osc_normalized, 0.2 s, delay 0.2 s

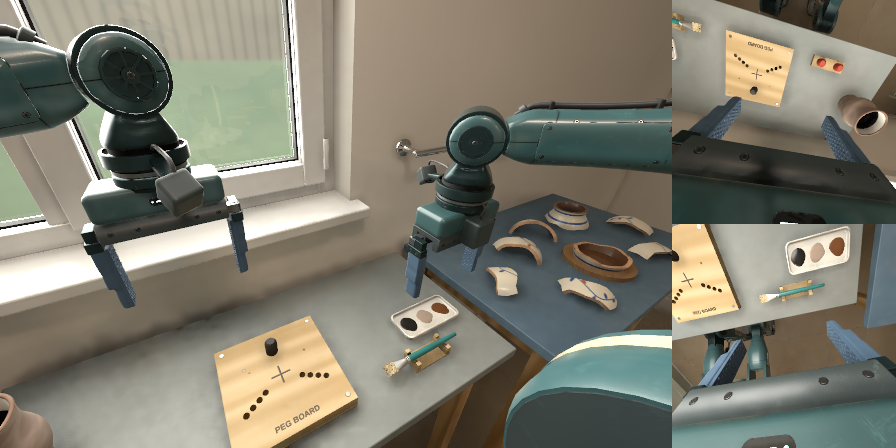R 325 -355 252, 0 0 -100, 0 -100 0, 110. L 416 -20 319, 0 0 -100, 0 100 0, 110. Base. Head -29 30. Camera 109 -45 536, 76 -42 -50, -49 -87 0

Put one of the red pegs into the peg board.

[0.000, 0.000, 0.000, 0.000, 0.000, 0.000, -1.00, 0.000, 0.000, 0.000, 0.000, 0.000, 0.000, -1.00, 0.019, -0.033, -0.004, 0.000, 0.000]
